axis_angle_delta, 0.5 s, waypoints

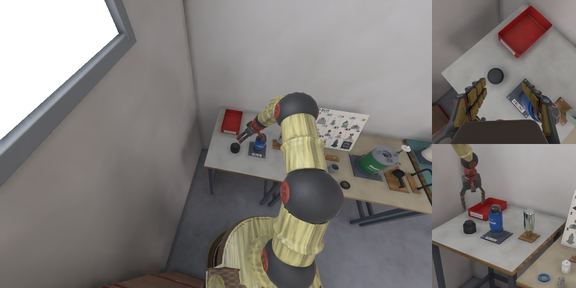R 728 -10 970, 30 18 -94, 59 -80 3, 88. Camera 52 191 1903, 55 0 -83, 0 -100 0

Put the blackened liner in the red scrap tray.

position: -3.0 -13.5 4.7; rotation: 0.39 -0.57 -0.72 25.9; gripper: 9.1
